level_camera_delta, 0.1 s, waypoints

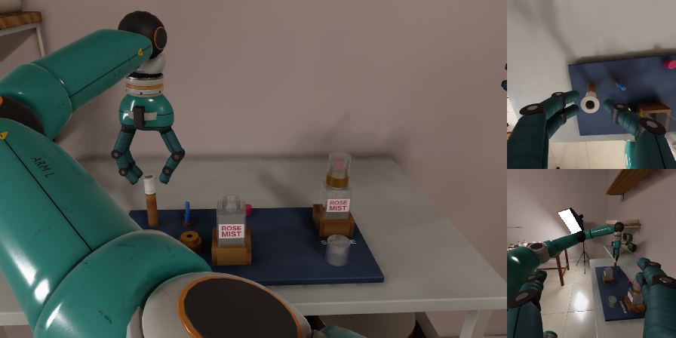R 347 108 457, -100 7 0, 0 -2 100, 126, tips 0 -75 146, 12 74 147, -12 74 147. L -178 313 646, -4 100 0, 100 4 -9, 34, tips 0 26 145, 12 -25 147, -12 -25 147. Base. Camera 430, 1 42 91, 100 -2 0

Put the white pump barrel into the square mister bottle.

R500500500 L500500500501501499488t500493500i500506500m500506500 B500500500
